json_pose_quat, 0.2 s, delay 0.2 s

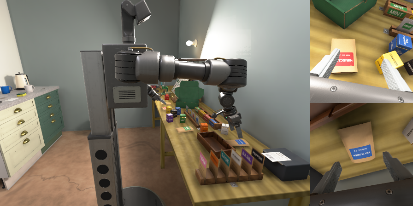R 629 -68 75, 37 -3 -93, 9 100 0, 83. L 300 566 85, 78 5 -62, 9 -100 3, 83. Base. Camera 116 -837 483, 7 96 -28, 100 -7 -1
{"right": {"position": [0.629, -0.068, 0.075], "rotation": [0.190, 0.044, 0.981, -0.008], "gripper": 0.083}, "left": {"position": [0.300, 0.566, 0.085], "rotation": [0.008, -0.899, -0.046, -0.436], "gripper": 0.083}, "base": [0.000, 0.000, 0.000]}

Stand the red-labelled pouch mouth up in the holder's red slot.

{"right": {"position": [0.630, -0.068, 0.075]}, "left": {"position": [0.287, 0.594, 0.065], "rotation": [0.073, -0.873, -0.141, -0.461]}}
